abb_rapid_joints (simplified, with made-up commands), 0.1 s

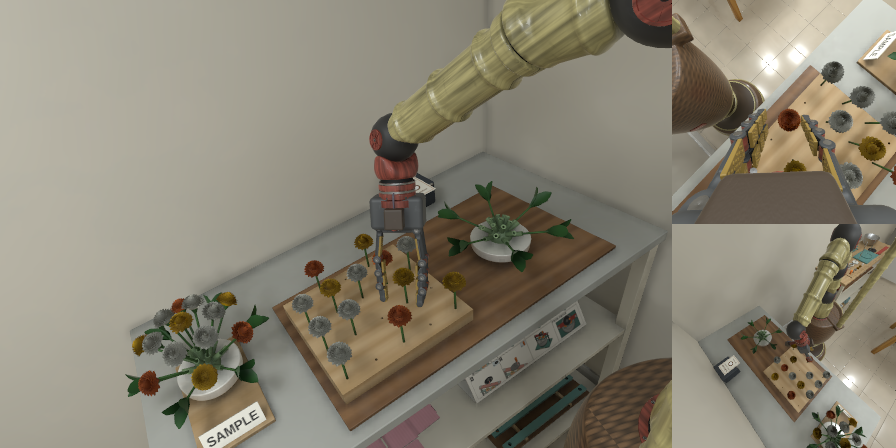R joints -32 10 14 103 23 67 -132, 377 332 181, -37 19 -91, 47 89 0, 55. Torso joints 117. Base. Camera -161 455 761, 81 -5 -59, -21 -96 -20
MoveAbsJ [-31.8,10.2,13.8,103.5,22.7,66.9,-132.1], v10, fine, tool0;
g_MoveTo 54.7;
Set_torso [116.9];
Set_base [0.0,0.0,0.0];

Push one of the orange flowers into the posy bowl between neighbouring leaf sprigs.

MoveAbsJ [-32.6,11.0,14.1,102.9,23.8,66.3,-131.9], v150, fine, tool0;
Set_base [0.1,-0.1,0.0];
